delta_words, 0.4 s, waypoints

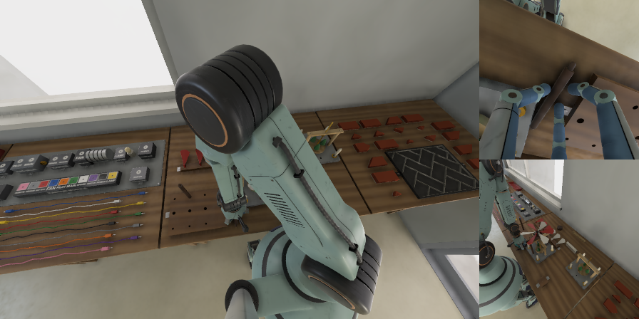R -23 735 160, 0 100 3, -100 0 1, 33, tips 0 -24 146, 21 12 147, -21 12 147. Base. Camera 754, 0 86 51, 100 0 0

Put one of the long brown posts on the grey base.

R right 1 down 3 tipaway 0 close 9t500505500i496498500m504498500 B500500500
